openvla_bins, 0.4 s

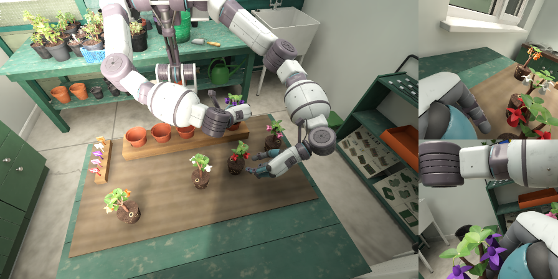R 112 -129 861, -10 -17 98, 99 -12 8, 0, tips 23 43 152, 25 69 154, 9 56 78. L 171 95 743, -65 12 75, 51 -67 54, 22, tips 21 -28 153, 22 -87 155, 9 -54 93. Base. Camera 733, -1 -64 -76

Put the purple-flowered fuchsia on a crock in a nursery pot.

128 143 145 130 136 129 0 128 128 128 128 128 128 128 128 128 128 128 128 128 128 128 47 128 128 128 128 128 128 128 128 128 128 128 128
